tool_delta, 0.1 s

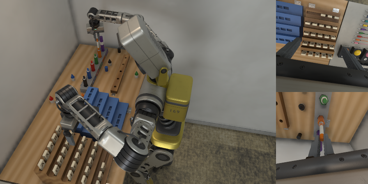R -286 963 1367, -2 99 14, -99 0 -15, 11. L -238 798 513, 0 100 0, -26 0 -97, 110. Base. Camera 1159, 0 74 67, 100 0 0

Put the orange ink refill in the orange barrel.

R504499528500500500497 B500500500
